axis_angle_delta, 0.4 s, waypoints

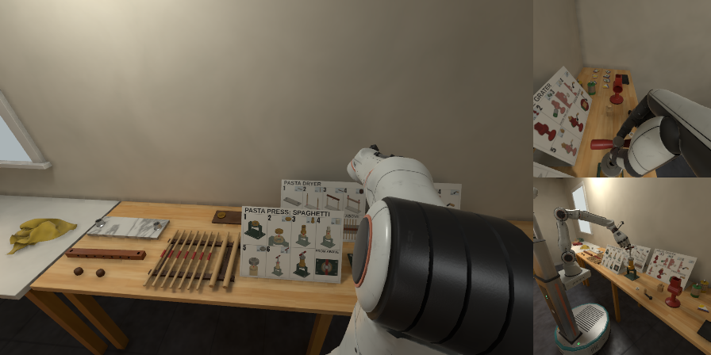R 431 -447 335, 36 -29 -88, -64 -77 0, 7, tips 22 46 177, 22 85 178, 10 64 89, -14 60 80, -31 59 73. Base. Camera 27 131 813, 82 -23 -53, -27 -96 0

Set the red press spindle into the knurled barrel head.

position: 0.5 -0.5 -0.7; rotation: 0.05 0.03 1.00 0.5; gripper: 0.0; thumb: 0.3 1.8 -0.5; index: 0.3 -1.7 -0.5; middle: 0.0 0.0 0.0; ring: 0.0 0.0 0.0; little: 0.1 -0.1 0.0
